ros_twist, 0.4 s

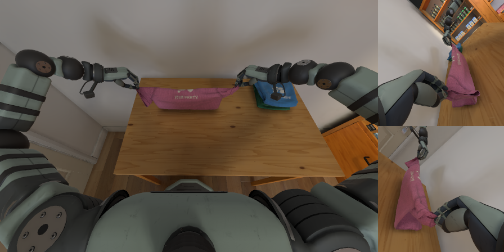R 539 -214 185, 24 30 -92, 57 73 38, 0, tips 12 39 102, 19 49 106, 3 43 103, -11 41 103. L 528 230 180, 14 -35 -93, -39 84 -37, 0, tips 12 -39 102, 18 -48 105, 4 -47 105, -10 -44 102. Base. Head 0 60. Camera 121 0 564, 50 0 -87, 0 -100 0

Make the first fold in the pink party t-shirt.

right_twist: {linear: {x: -0.082, y: -0.001, z: -0.086}, angular: {x: -0.08, y: 0.04, z: 0.08}}
right_gripper: {position: 0.000}
right_thumb: {thumb_x: 0.000, thumb_y: 0.000, thumb_z: 0.000}
right_index: {index_x: 0.000, index_y: 0.000, index_z: 0.000}
right_middle: {middle_x: 0.000, middle_y: 0.000, middle_z: 0.000}
right_ring: {ring_x: 0.000, ring_y: 0.000, ring_z: 0.000}
left_twist: {linear: {x: -0.085, y: 0.001, z: -0.087}, angular: {x: 0.08, y: 0.02, z: -0.21}}
left_gripper: {position: 0.000}
left_thumb: {thumb_x: 0.000, thumb_y: 0.000, thumb_z: 0.000}
left_index: {index_x: 0.000, index_y: 0.000, index_z: 0.000}
left_middle: {middle_x: 0.000, middle_y: 0.000, middle_z: 0.000}
left_ring: {ring_x: 0.000, ring_y: 0.000, ring_z: 0.000}
cmd_vel: {linear: {x: 0.000, y: 0.000}, angular: {z: 0.000}}
head: {pan: 0.00, tilt: 0.00}
